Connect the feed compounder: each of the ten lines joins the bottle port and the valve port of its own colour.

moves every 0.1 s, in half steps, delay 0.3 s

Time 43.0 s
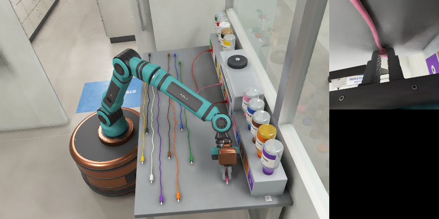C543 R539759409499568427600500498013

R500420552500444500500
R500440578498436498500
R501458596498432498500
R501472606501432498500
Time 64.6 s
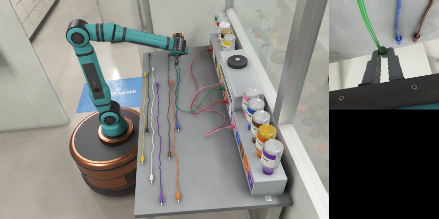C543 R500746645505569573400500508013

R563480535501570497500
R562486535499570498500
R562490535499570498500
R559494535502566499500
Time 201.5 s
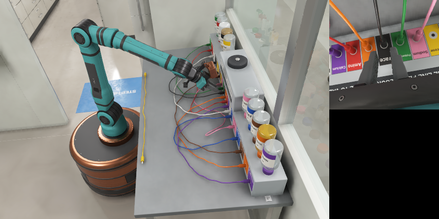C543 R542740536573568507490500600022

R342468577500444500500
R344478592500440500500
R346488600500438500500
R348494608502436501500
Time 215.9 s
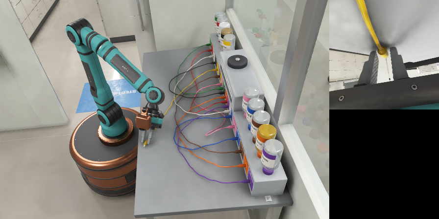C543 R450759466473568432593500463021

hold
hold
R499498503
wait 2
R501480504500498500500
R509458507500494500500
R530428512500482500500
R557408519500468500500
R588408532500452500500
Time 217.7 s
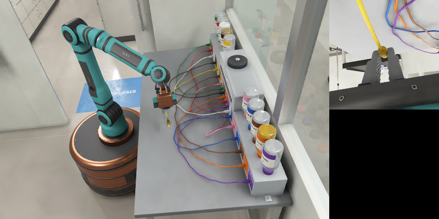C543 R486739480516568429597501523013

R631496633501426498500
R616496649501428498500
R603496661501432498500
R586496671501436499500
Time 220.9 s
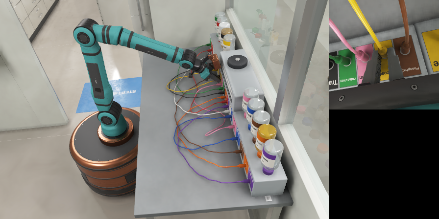C543 R552749565572569503496500600013

R496498502
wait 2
R496498500500500500510
R498498500500500500509
hold
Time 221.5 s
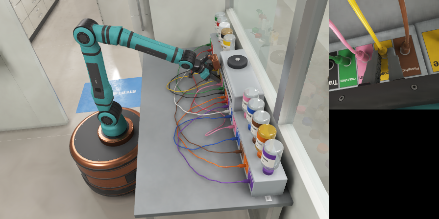C543 R552749565573568502497500600013

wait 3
R498494502
R488482502
R476468501
R450448498
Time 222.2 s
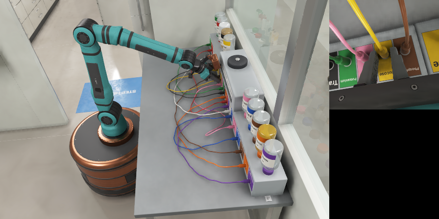C543 R552749565573568502496500600022

R424430497
R400412496
R382400496500500500538
R374392498
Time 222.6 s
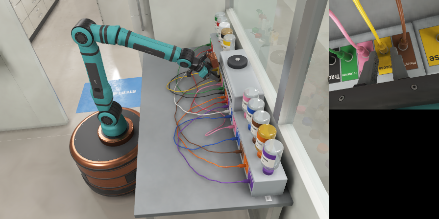C543 R549745565573568502496500600022

R372390497
R378396498
R390406496
R412424497
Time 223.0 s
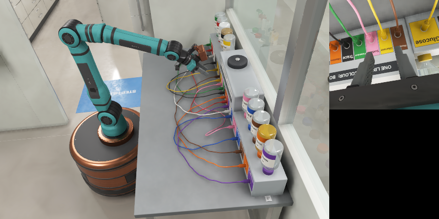C543 R532731564573568503496500600047

R434442498
R460464499
hold
hold
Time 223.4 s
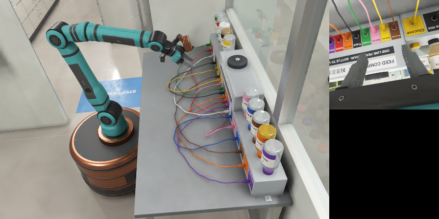C543 R513714563573568503497500600060

hold
hold
hold
hold
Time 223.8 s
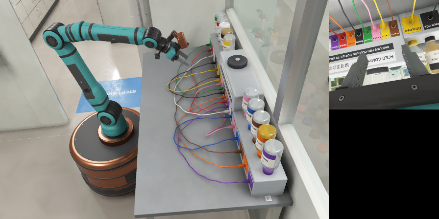C543 R510711563573568503497500600060

hold
hold
hold
hold
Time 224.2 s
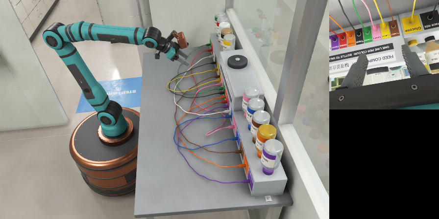C543 R510711563573568502497500600060

hold
hold
hold
hold
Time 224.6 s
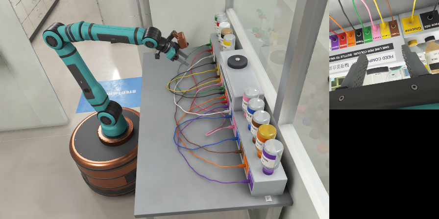C543 R510711563573568503497500600060

done
